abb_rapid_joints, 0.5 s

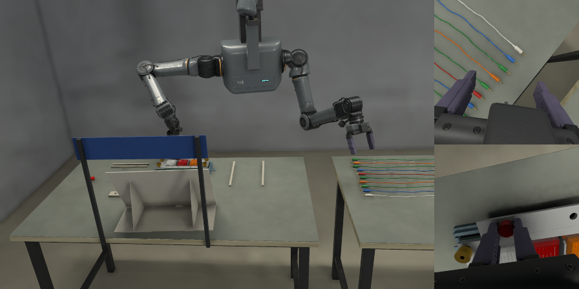R joints 82 102 -123 127 -55 -22 117, 192 -456 53, -1 -1 -100, 16 99 -1, 25. L joints 19 6 21 105 -6 -99 4, 553 435 187, 39 15 -91, 34 -94 0, 94. Torso joints 465. Base. Camera 2116 -220 958, -91 0 -40, 3 100 -7
T_ROB_R: MoveAbsJ [81.9,102.2,-122.6,127.4,-55.3,-22.0,117.1], vmax, fine, tool0;
T_ROB_R: g_MoveTo 24.8;
T_ROB_L: MoveAbsJ [18.9,5.7,20.9,104.5,-5.8,-99.4,3.7], vmax, fine, tool0;
T_ROB_L: g_MoveTo 94.0;
Set_torso [465.0];
Set_base [0.0,0.0,0.0];

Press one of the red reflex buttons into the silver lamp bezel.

T_ROB_R: MoveAbsJ [81.9,102.3,-122.6,127.4,-55.2,-22.0,117.0], vmax, fine, tool0;
T_ROB_R: g_MoveTo 39.8;
Set_base [-0.1,0.1,0.0];
